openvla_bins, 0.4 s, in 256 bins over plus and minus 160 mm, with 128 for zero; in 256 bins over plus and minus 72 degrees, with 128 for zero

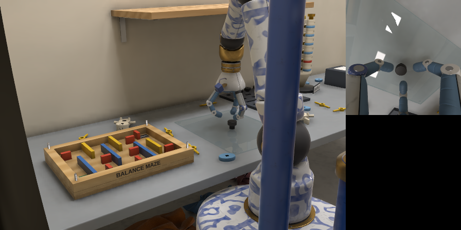R 181 6 1191, 2 95 31, -50 -26 82, 45, tips 0 -31 133, 27 15 133, -26 15 133. Base. Camera 433, -3 -95 -32

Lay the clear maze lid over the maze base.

134 129 134 128 128 128 80 128 128 128 128 128 128 128 128 128 128 128 128
